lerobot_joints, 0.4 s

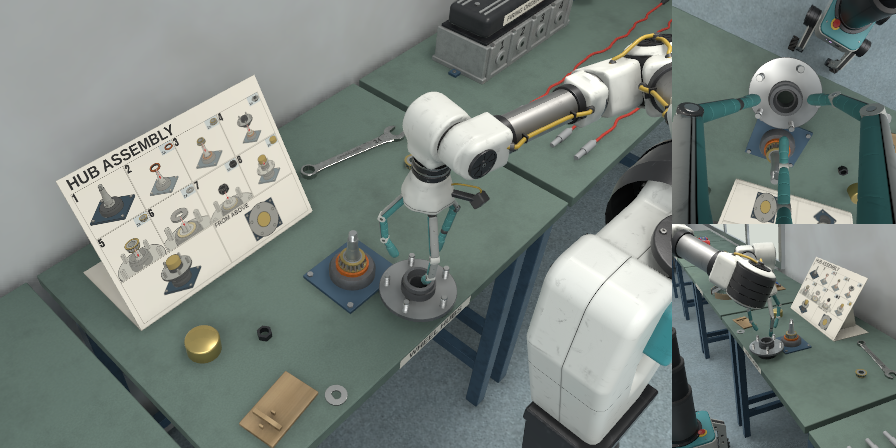R joints 58 55 -82 136 64 -90 -6, 391 -171 116, 0 0 -100, 7 100 0, 73, tips 0 -43 199, 37 21 199, -37 21 199. Torso joints 480. Base. Camera -103 490 1043, 51 -48 -72, -68 -73 0
{"j1.pos": 58.1, "j2.pos": 55.0, "j3.pos": -82.4, "j4.pos": 136.2, "j5.pos": 63.5, "j6.pos": -90.2, "j7.pos": -6.0, "grip.pos": 42, "thumb_x.pos": 0.0, "thumb_y.pos": -42.9, "thumb_z.pos": 199.2, "index_x.pos": 37.0, "index_y.pos": 21.3, "index_z.pos": 198.9, "middle_x.pos": -37.2, "middle_y.pos": 21.4, "middle_z.pos": 199.3, "t1.pos": 479.8, "forward.pos": 0.0, "left.pos": 0.0, "turn_left.pos": 0.0}

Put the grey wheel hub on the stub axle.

{"j1.pos": 56.6, "j2.pos": 55.3, "j3.pos": -83.3, "j4.pos": 135.8, "j5.pos": 61.5, "j6.pos": -89.1, "j7.pos": -5.7, "grip.pos": 42, "thumb_x.pos": 0.0, "thumb_y.pos": -42.6, "thumb_z.pos": 199.1, "index_x.pos": 37.3, "index_y.pos": 21.6, "index_z.pos": 198.9, "middle_x.pos": -37.6, "middle_y.pos": 21.5, "middle_z.pos": 199.3, "t1.pos": 479.9, "forward.pos": 0.0, "left.pos": 0.1, "turn_left.pos": 0.0}
